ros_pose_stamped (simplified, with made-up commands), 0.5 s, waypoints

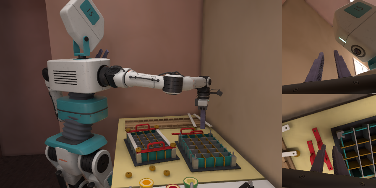R 343 -619 901, 4 0 -100, -99 -16 -4, 20. L 233 -26 1330, -14 -65 74, -92 36 14, 30. Base. Camera -838 -883 1347, 85 48 -21, 48 -87 -3
right_pose: {position: {x: 0.3435, y: -0.6194, z: 0.9009}, orientation: {x: -0.761, y: 0.649, z: -0.017, w: 0.015}}
right_gripper: {position: 0.0204}
left_pose: {position: {x: 0.2327, y: -0.0265, z: 1.3296}, orientation: {x: 0.251, y: -0.254, z: 0.507, w: 0.784}}
left_gripper: {position: 0.0301}
base: {forward: 0.0000, left: 0.0000, turn_left: 0.000}

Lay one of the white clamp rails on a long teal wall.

right_pose: {position: {x: 0.4796, y: -0.5922, z: 0.9003}, orientation: {x: -0.542, y: 0.838, z: -0.053, w: 0.025}}
right_gripper: {position: 0.0304}
left_pose: {position: {x: 0.2330, y: -0.0264, z: 1.3295}, orientation: {x: 0.251, y: -0.254, z: 0.507, w: 0.784}}
